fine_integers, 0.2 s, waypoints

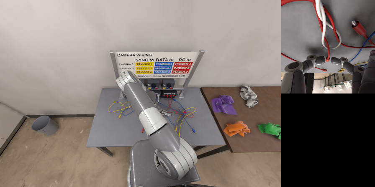R 420 -86 15, -44 -26 -86, 32 -94 12, 15, tips 0 -21 158, 30 125 157, 0 17 160, -30 124 158. Base. Camera 15 146 988, 61 -9 -79, -14 -99 0
42007,-8630,1481,28207,4198,-7282,1502,0,-2088,15834,3034,12502,15670,0,1744,16011,-3034,12365,15801,0,0,0

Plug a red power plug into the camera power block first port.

41980,-8630,800,28223,4167,-7255,312,0,-1885,15632,3034,12252,15870,0,1075,15714,-3034,12266,15850,10,0,3
